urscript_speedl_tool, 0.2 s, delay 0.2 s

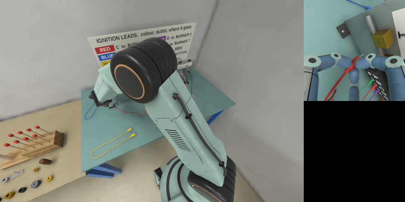R -287 558 448, -22 80 56, 59 -35 73, 9, tips 0 -14 132, 8 5 131, -13 7 132. Base. Camera 1547, 0 78 62, 100 0 0

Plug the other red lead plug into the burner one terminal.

speedl(in_tool([0.022, 0.014, 0.028, -0.03, 0.03, 0.06]), a=5)
rq_move(255)
set_thumb([0.000, 0.000, 0.000])
set_index([-0.006, -0.004, -0.004])
set_middle([0.007, 0.001, -0.005])
set_base([0.000, 0.000, 0.00])
